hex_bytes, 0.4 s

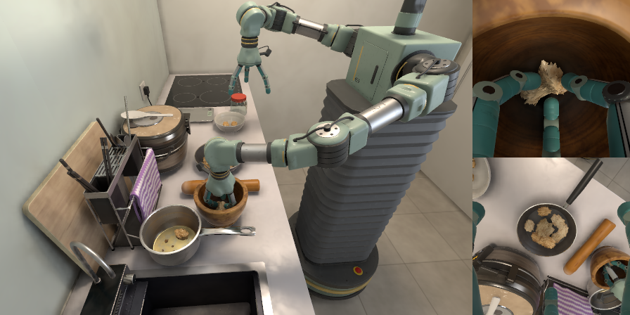R 47 361 927, 0 100 0, 7 0 -100, 142, tips 0 -82 147, 71 41 147, -71 41 147. L -51 629 572, -1 99 14, 18 -13 98, 26, tips 0 21 146, 19 -11 146, -18 -10 146. Camera 689, 0 61 79, 100 0 0

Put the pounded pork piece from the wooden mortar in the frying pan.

8008008008008008000008008008008008008008008008007FF7F583C800800800C2A80083580082D7E28027CD7E5801
